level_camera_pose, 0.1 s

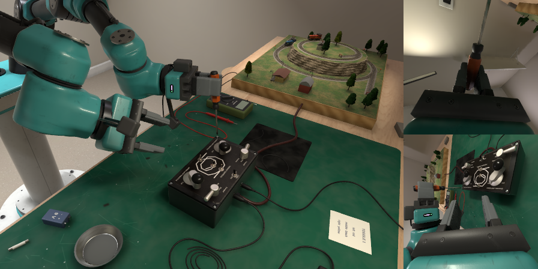R -73 316 418, 81 50 30, -13 66 -74, 44. L 42 268 547, 98 -3 -20, 20 11 97, 17. Camera 465, 3 60 80, 100 -4 0
R482579355581550530487566426044 L511567387598497480520511597017

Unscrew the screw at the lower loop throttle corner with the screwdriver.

L511567387591495459541507591000
